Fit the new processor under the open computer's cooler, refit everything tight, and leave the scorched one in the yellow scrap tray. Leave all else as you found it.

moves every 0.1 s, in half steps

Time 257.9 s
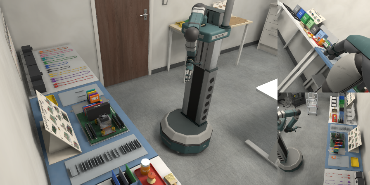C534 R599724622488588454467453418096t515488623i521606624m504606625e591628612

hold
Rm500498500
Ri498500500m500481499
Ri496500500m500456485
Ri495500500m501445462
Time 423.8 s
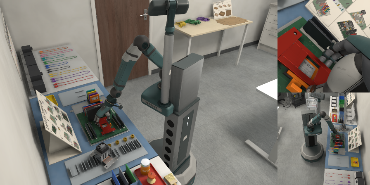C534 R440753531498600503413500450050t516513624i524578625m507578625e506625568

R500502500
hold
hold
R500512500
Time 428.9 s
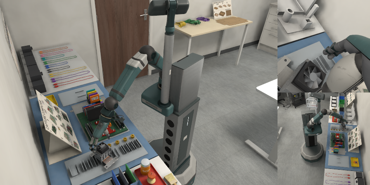C534 R450731462500600500436500423096t515488623i524606624m507606625e514632546

R504568500
R502562501
R502546501
R502528501
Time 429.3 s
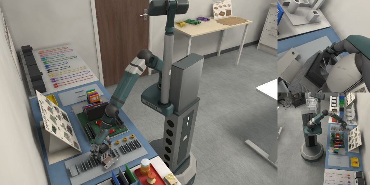C534 R450741462500600500436500423096t515488623i524606624m507606625e511637542

R500512500
hold
hold
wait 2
Rt500508502i500494501m500495500
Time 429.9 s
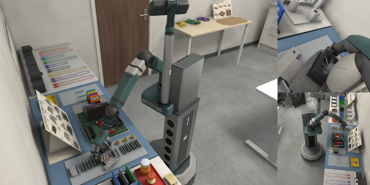C534 R450743462500600500436500423096t515488623i524606624m507606625e511638542

Rt500510502i500492501
Rt500509501i500493501m500495500
Rt500506500i500495500m500495500
Rt500504500i500495500m500495500
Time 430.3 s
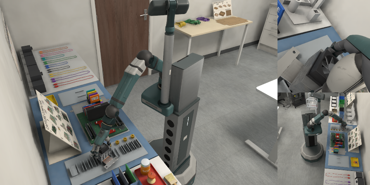C534 R450743462500600500436500423084t515499624i524596626m507599625e511638542

Rt500505500m500495500
Rt500506500i500495500m500495500
Rt500501500i500495500m500495500
Rt500499500i501500500m500495500
Ri500501500m500495500
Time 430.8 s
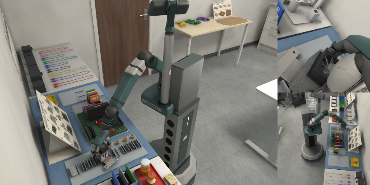C534 R450743462500600500436500423078t515499624i524593625m507592625e511638542

Rt500507501i500497501m500498500
Rt501521500i499490500m500493499
Rt501533498i499484500m499487499
Rt502537496i499482500m499484498
Ri499482500m499483498
hold
Ri499481500m500483498
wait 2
R500486500
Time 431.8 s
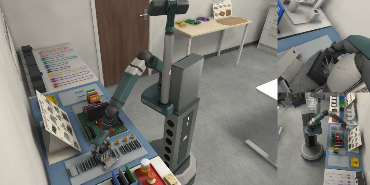C534 R450743462500600500436500423074t515503625i524592625m507591625e511638542

R501468503
R501440509
R497422525500502500500
R493436559500508500500
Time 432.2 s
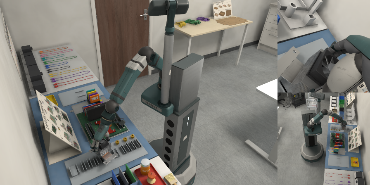C534 R450735463500600500436500423074t515503625i524592625m507592625e513632546

R490466595500514500500
R489486614500516500500
R487492619500516500500
R487496619500518500500
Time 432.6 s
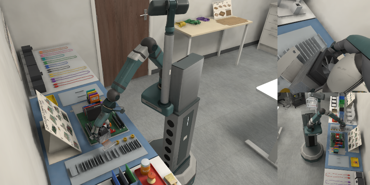C534 R448728485500600499428499430074t515503625i524592625m507592625e517623557

R487496621501518498500
R487496621503520499500
R485496620503520499500
R485496620500522500500
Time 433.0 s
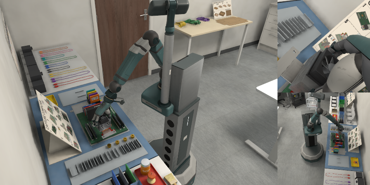C534 R446728509500600499419500441074t515503625i524592625m507592625e520617568

R486502612500522500500
R491522582502516501500
R493540547503508499500
R494534521
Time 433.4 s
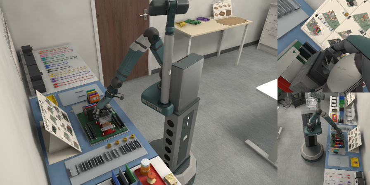C534 R444732525500600499413500450074t515503625i524592625m507592625e520616573

hold
hold
hold
hold
